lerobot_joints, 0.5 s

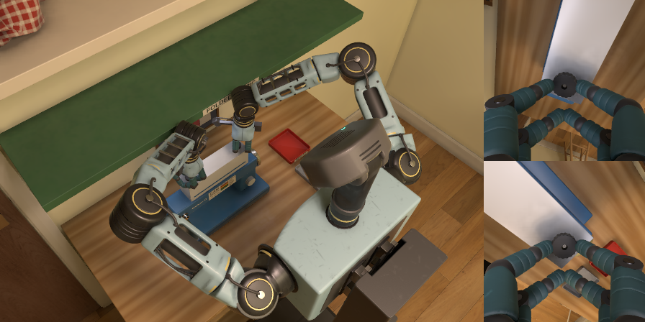R joints 122 23 -126 98 111 -67 109, 490 -105 271, 10 -6 -99, 69 -72 11, 22, tips 19 -18 130, 19 19 131, -19 6 126, -19 -6 126. L joints 120 24 -125 98 -73 68 -98, 498 109 272, 13 8 -99, -94 -31 -15, 21, tips 18 18 130, 19 -19 130, -19 -5 126, -19 5 126. Torso joints 769. Base. Camera -140 444 1349, 44 -38 -81, -65 -76 0
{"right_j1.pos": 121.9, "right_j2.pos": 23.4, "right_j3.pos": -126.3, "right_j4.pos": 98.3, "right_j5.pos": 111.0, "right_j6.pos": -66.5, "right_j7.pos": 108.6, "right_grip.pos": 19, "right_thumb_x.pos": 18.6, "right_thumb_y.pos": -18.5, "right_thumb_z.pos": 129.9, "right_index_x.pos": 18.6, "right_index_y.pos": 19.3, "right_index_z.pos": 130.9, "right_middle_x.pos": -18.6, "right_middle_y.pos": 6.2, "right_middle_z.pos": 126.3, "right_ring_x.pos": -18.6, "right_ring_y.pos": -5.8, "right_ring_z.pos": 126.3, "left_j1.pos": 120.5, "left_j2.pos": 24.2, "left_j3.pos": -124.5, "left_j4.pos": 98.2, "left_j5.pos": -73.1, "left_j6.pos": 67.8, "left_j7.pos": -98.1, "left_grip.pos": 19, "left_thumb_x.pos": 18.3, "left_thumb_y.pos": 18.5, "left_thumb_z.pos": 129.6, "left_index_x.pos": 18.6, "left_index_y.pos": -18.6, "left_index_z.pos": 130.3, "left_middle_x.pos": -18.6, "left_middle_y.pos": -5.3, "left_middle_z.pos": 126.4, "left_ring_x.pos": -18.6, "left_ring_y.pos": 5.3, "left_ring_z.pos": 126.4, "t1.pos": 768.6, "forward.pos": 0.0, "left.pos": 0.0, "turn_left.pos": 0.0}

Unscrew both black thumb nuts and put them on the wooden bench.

{"right_j1.pos": 118.5, "right_j2.pos": 25.1, "right_j3.pos": -122.3, "right_j4.pos": 98.0, "right_j5.pos": 101.6, "right_j6.pos": -68.3, "right_j7.pos": 39.7, "right_grip.pos": 6, "right_thumb_x.pos": 18.7, "right_thumb_y.pos": 1.1, "right_thumb_z.pos": 121.9, "right_index_x.pos": 18.6, "right_index_y.pos": -12.4, "right_index_z.pos": 114.5, "right_middle_x.pos": -18.6, "right_middle_y.pos": -9.5, "right_middle_z.pos": 117.0, "right_ring_x.pos": -18.6, "right_ring_y.pos": 10.0, "right_ring_z.pos": 117.1, "left_j1.pos": 123.3, "left_j2.pos": 22.0, "left_j3.pos": -128.5, "left_j4.pos": 97.7, "left_j5.pos": -63.9, "left_j6.pos": 62.5, "left_j7.pos": -29.7, "left_grip.pos": 5, "left_thumb_x.pos": 18.5, "left_thumb_y.pos": -1.5, "left_thumb_z.pos": 121.7, "left_index_x.pos": 18.6, "left_index_y.pos": 12.1, "left_index_z.pos": 115.3, "left_middle_x.pos": -18.6, "left_middle_y.pos": 10.6, "left_middle_z.pos": 117.5, "left_ring_x.pos": -18.6, "left_ring_y.pos": -10.7, "left_ring_z.pos": 117.5, "t1.pos": 769.1, "forward.pos": -0.2, "left.pos": -0.2, "turn_left.pos": 0.0}
